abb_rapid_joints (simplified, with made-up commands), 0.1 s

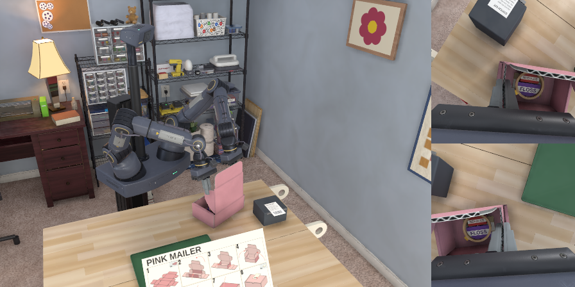R joints -1 41 28 84 -51 61 50, 570 -93 174, 28 -2 -96, -6 -100 0, 2. L joints 0 41 30 84 -52 62 49, 573 96 174, 28 2 -96, 6 -100 0, 2. Torso joints 591. Base. Camera 1508 -1100 1120, -59 66 -46, 74 67 1
T_ROB_R: MoveAbsJ [-1.4,40.7,27.9,84.4,-51.1,61.1,49.9], v10, fine, tool0;
T_ROB_R: g_MoveTo 2.0;
T_ROB_L: MoveAbsJ [0.2,41.2,29.6,84.1,-52.3,61.5,49.5], v10, fine, tool0;
T_ROB_L: g_MoveTo 2.0;
Set_torso [591.4];
Set_base [0.0,0.0,0.0];

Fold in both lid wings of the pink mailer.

T_ROB_R: MoveAbsJ [-2.5,37.5,25.4,92.2,-56.3,53.4,58.1], v400, fine, tool0;
T_ROB_R: g_MoveTo 0.3;
T_ROB_L: MoveAbsJ [-1.1,38.0,27.2,91.8,-57.4,54.2,57.8], v400, fine, tool0;
T_ROB_L: g_MoveTo 0.1;
Set_base [0.1,0.0,0.0];
